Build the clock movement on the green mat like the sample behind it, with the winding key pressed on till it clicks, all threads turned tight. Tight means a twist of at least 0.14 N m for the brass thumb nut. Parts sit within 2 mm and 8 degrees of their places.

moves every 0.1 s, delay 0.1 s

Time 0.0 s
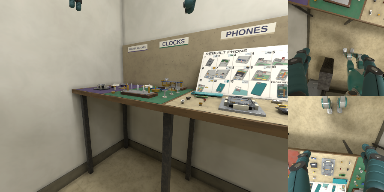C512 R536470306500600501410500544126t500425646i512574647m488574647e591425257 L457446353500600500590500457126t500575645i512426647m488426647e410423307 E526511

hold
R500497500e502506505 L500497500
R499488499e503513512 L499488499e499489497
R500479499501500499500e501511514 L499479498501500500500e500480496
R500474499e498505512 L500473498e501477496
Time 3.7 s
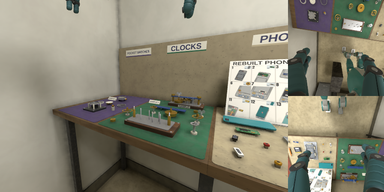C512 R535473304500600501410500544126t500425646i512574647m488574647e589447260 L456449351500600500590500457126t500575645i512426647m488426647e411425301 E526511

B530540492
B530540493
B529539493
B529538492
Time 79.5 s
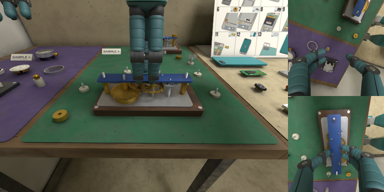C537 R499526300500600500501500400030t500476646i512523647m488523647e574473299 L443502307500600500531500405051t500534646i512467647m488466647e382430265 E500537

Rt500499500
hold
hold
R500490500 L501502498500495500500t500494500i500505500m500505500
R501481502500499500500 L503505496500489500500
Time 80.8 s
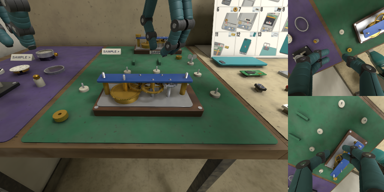C537 R508519317501600499564499423029t500477645i512523646m488523646e579468299 L450512300500600500589500455032t500524645i512476647m488476646e385431269 E500537

R515506531500465500500t500498501i500501501m500501501 L509513489499468500500
R516507531500465500500 L509513489499467500500e507499507
R516507530501465501500 L508513490500468500500e509498507
R515506530501465501500 L509512490500468500500
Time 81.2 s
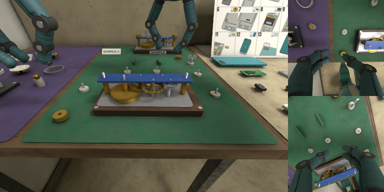C537 R515522330501600499594499465031t500475645i512524647m488524647e581468298 L454518296500600500600500501032t500525645i512476647m488476647e387431272 E500537

R515506530501465500500 L509512490500468500500
R515505530501465500500 L509513490500468501500
R515506530501465500500 L509514489499468500500
R515506530501465500500 L509513490499468500500e509501509
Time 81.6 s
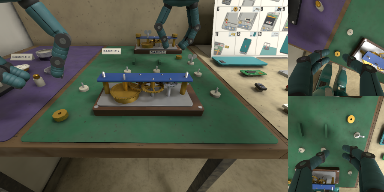C537 R520524342501600500600499510032t500475645i512524647m488524647e581468298 L457522292500600500591500541032t500525645i512476647m488476647e391432276 E500537

R515506530501465500500 L508511491500470500500
R516506530501465500500 L507509492500474500500
R514505529501467500500 L505507494500481500500
R513505525500471500500 L503505496500489500500
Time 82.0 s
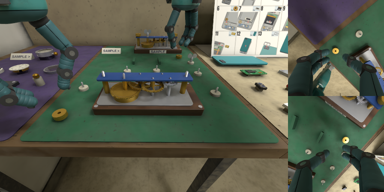C537 R528527357500600500578500562032t500475645i512524647m488524647e577468299 L461527288500600500562500578032t500525645i512476647m488476647e395433280 E500537

R509503518500478500500 L501502498500495500500
R506502511501486500500
R502501505501493500500 L500500500
hold
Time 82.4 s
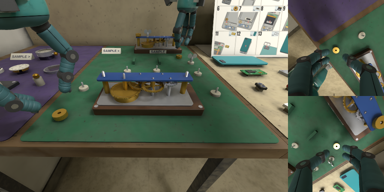C537 R531528363500600500558500582032t500475645i512524647m488524647e572468301 L461528287500600500557500582032t500525645i512476647m488476647e396433280 E500537

hold
hold
hold
R500507500t500502500i500498500m500498500 L500507501t500499500i500501500m500502500
R500515500t500505499i500496499m500496499 L500514501t500495499i500504499m500504499
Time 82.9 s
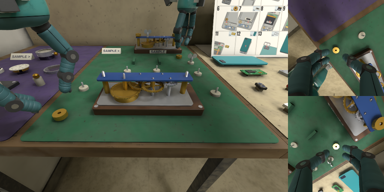C537 R531529364500600500557500582031t500475645i512524647m488524647e571468301 L461528287500600500557500582032t500525645i512476647m488476647e396434281 E500537

R500520500t500502500i500498500m500498500 L500519501t500499500i500501500m500501500
R500520500t500504499i500496499m500496499 L500518501t500496499i500503499m500503499
R500517499t500499500i500500501m500501500 L500515500t500500501i500500501m500501500
R500512499m500501500 L500512500t500497499i500503499m500503499
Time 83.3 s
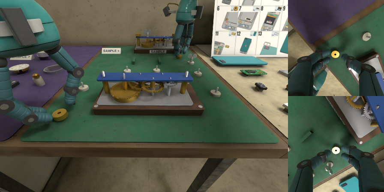C537 R531537363500600500557500582024t500479645i512520646m488520646e571471300 L461536287500600500557500582026t500522645i512479646m488479646e397438283 E500537

R500506500 L500507500t500501501i500499501m500499501
Li500500501
Ri500500499 Li500499501
Rt500503500i500494499m500497500 Lt500497500i500503500m500504500
Rt500504500m500496500 Lt500495500i500505500m500505500
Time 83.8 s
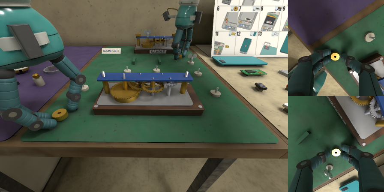C537 R531539363500600500557500582027t500477645i512521647m488521646e570473300 L461538288500600500557500582026t500522646i512479647m488479647e398440284 E500537

Ri500495500 Lt500495500m500506500
Rt500504500i500495500m500496500 Lt500495500i500505500m500505500
R500500500t500504500i500496500m500496500 Lt500495500i500505500m500505500
Ri500495500m500496500 Lt500499500i500505500m500506500
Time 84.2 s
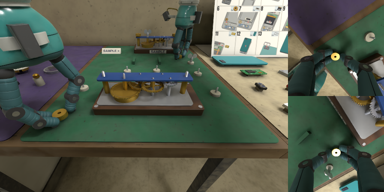C537 R531539363500600500557500582018t500481645i512515646m488517646e570473300 L461538288500600500557500582017t500517646i512484647m488484647e398440284 E500537

Rt500499500i500499500m500496500 Lt500498499i500501499m500502499
Rt500501500i500499500m500499500 Lt500494497i500503498m500504498
Rt500505498i500497498m500498499 Lt500490496i500505497m500505497
Rt500509497i500495498m500496498 Li500506498m500506498
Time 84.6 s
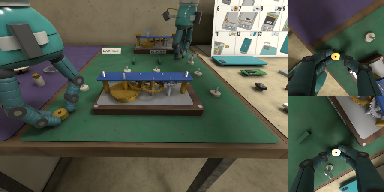C537 R531539363500600500557500582015t500482645i512513647m488515647e570473300 L461538288500600500557500582015t500517646i512485647m488486647e398440284 E500537

Rt500508497 Lm500507498
hold
Ri500495498m500495498
hold
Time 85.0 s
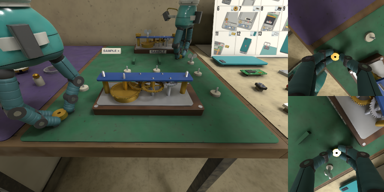C537 R531539363500600500557500582013t500484645i512513646m488515646e570473300 L461538287500600500557500582013t500515645i512486646m488486647e398440284 E500537

hold
R500492500 L500492500e499492497
R500483499500499500500t500507498m500494498 L500484501500499500500e500487495
R498474494500495500500 L502476502500495500500
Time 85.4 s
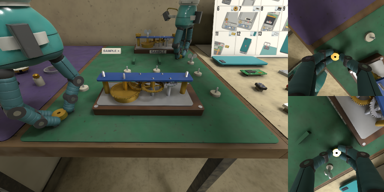C537 R531539363500600500557500582012t500484645i512513646m488515646e570473300 L461538287500600500557500582013t500515645i512486646m488486647e398440284 E500537

R497476485499489499500i500494498 L504474502499490500500
R494474476501478500500 L509474507500480500500
R493486464500470500500 L511483508500471501500
R493491459499466500500 L513488509500466501500e512490504
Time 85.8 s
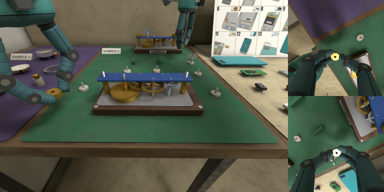C537 R530527358501600501542499591012t500484645i512512646m488515646e577467299 L463527289500600500542500591013t500515645i512486646m488486647e397433281 E500537

R492490459499465500500 L514488510500466500500e513491504
R492489460499465500500 L513488510499466500500e512490503
R491488460499465500500 L513487510499466500500
R492491459499466500500 L513488510500466501500
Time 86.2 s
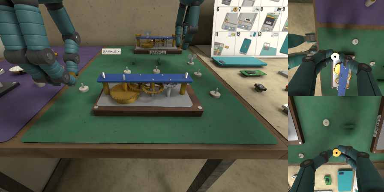C537 R526523340500600501491499600012t500484645i512512646m488515646e587465296 L469522293500600500493500600013t500515645i512486646m488486647e403430283 E500537

R492489460499466500500 L513488510500466501500
R492489460499465500500 L513489509500465500500
R492490460499466500500 L512491508500466500500
R491490459499466500500 L510494508500467500500
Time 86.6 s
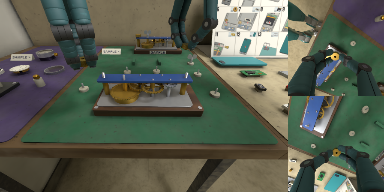C537 R523519323500600501443500582012t500484645i512512646m488515646e592463294 L474517297500600500445500584013t500515645i512486646m488486647e408427284 E500537

R492490461499466500500 L508500507500470500500e512494502
R493495465500467500500 L507510505500481500500
R494502471500470500500e500498500 L507517504500493500500
R495513480499481500500 L504515502500498500500
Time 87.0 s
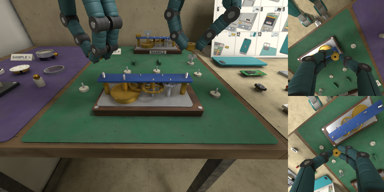C537 R520515306500600501410500544012t500484645i512512646m488515646e594462294 L478517300500600500416500555013t500515645i512486646m488486647e413425286 E500537

R497519489 L501508501
R499516495
R500508498
R500503500
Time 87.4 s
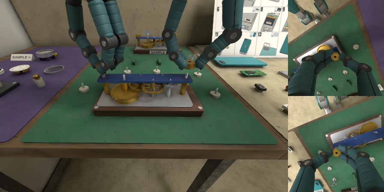C537 R519521300500600500404500528012t500484645i512512646m488515646e593465294 L479521301500600500415500553013t500515645i512486646m488486647e415427288 E500537

hold
hold
hold
hold
R500502499 L499503500
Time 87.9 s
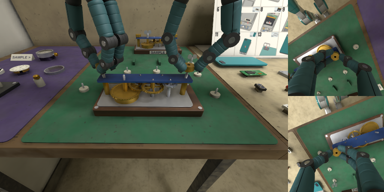C537 R519522300500600500404500528012t500484645i512512646m488515646e593465294 L479521301500600500415500553013t500515645i512486646m488486647e415427288 E500537

R500504499 L499506500
R500506499 L499507499
R500506500 L500506500m500508496
hold
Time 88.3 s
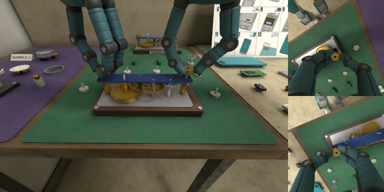C537 R519524300500600500404500528012t500484645i512512646m488515646e593466293 L479523301500600500415500553013t500515645i512486646m488486647e415428288 E500537

hold
hold
R500500500500522500500t500509496m500493497 L500500500500521500500t500491497i500507498m500509497
R499500500500545500500t500510496 L500500501500543500500
